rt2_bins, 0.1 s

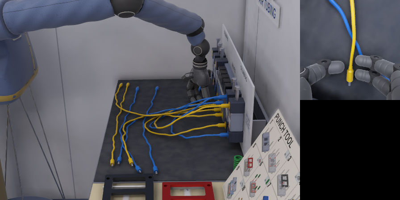R 889 15 6, 0 8 -100, -44 89 7, 20, tips 0 -22 159, 15 19 160, -15 21 160. Base. Camera 773 -1792 821, -5 91 -40, 100 4 -3

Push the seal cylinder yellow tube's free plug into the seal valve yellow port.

0 128 128 128 128 128 128 221 128 128 128 128 128 128 128 128 128 128 128 128
